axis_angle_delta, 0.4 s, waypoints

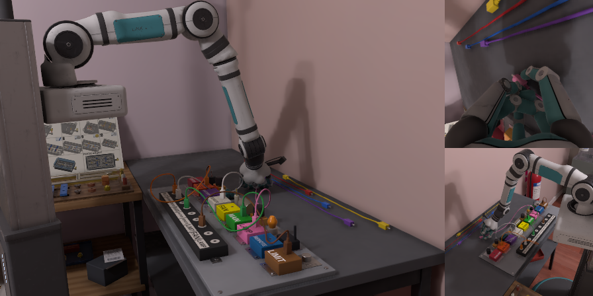R 667 1 17, 46 52 -72, -82 -4 -56, 20, tips 0 11 131, 19 -7 146, -14 -19 85, -12 16 146, 15 8 111. Base. Camera -225 -1129 445, 54 82 -19, 83 -56 -4

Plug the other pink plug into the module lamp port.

position: 0.0 0.0 -0.1; rotation: -0.79 0.43 -0.44 0.1; gripper: 1.5; thumb: 0.0 0.7 -0.9; index: -1.2 0.5 -0.2; middle: 0.1 0.2 0.8; ring: 1.0 -1.1 -0.3; little: 0.5 -0.1 -0.9
base: 0.0 0.0 0.0
